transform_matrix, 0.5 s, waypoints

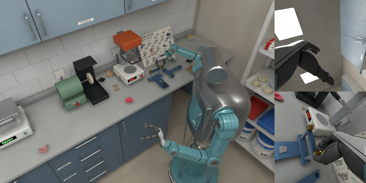R 251 -637 1019, -1 -1 -100, 94 -34 -1, 17, tips 14 31 124, 24 62 125, 7 63 126. L 498 217 1237, 97 -6 22, 23 9 -97, 96, tips 15 12 123, 21 -106 124, 4 -106 125. Base. Camera 565 912 2232, -4 -72 -70, -100 9 -3
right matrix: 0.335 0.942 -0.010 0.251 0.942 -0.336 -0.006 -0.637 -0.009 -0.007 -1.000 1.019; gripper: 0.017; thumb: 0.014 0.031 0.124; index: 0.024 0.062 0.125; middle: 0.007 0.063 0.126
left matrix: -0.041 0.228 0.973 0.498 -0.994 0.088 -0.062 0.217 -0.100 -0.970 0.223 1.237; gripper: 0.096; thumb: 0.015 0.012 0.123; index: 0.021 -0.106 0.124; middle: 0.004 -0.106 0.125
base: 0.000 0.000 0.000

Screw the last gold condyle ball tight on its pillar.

right matrix: 0.974 0.226 -0.008 0.251 0.226 -0.974 -0.003 -0.637 -0.008 0.001 -1.000 1.019; gripper: 0.002; thumb: 0.016 0.041 0.121; index: 0.023 0.057 0.124; middle: 0.007 0.058 0.123
